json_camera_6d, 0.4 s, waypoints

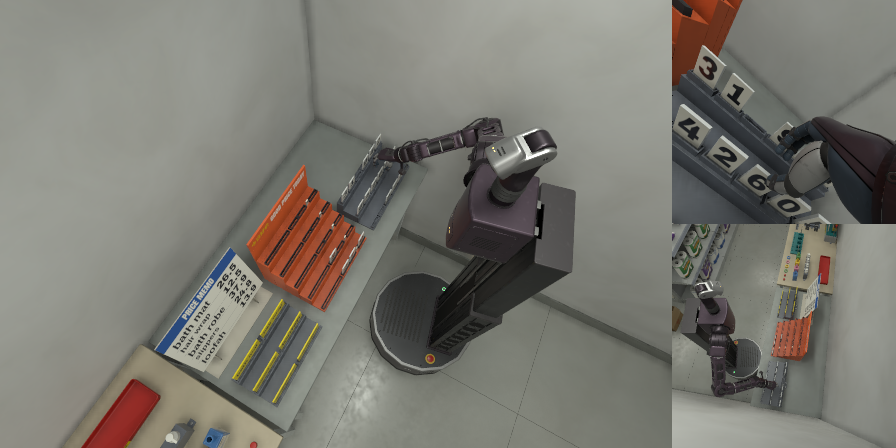R 190 -241 1608, -12 39 91, -87 -49 10, 26, tips 12 20 105, 20 59 106, 5 59 106, -9 34 55, -18 33 50. Base. Camera 1483, -1 -45 -90
{"arm": {"position": [0.190, -0.241, 1.608], "rotation": [-0.484, 0.782, -0.392, -0.867, -0.488, 0.096], "gripper": 0.026, "thumb": [0.012, 0.020, 0.105], "index": [0.020, 0.059, 0.106], "middle": [0.005, 0.059, 0.106], "ring": [-0.009, 0.034, 0.055], "little": [-0.018, 0.033, 0.050]}, "base": [0.000, 0.000, 0.000]}

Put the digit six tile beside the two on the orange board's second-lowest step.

{"arm": {"position": [0.192, -0.238, 1.624], "rotation": [-0.485, 0.782, -0.390, -0.867, -0.489, 0.098], "gripper": 0.027, "thumb": [0.013, 0.020, 0.105], "index": [0.021, 0.059, 0.106], "middle": [0.005, 0.059, 0.106], "ring": [-0.009, 0.034, 0.055], "little": [-0.017, 0.033, 0.049]}, "base": [0.000, 0.000, 0.000]}
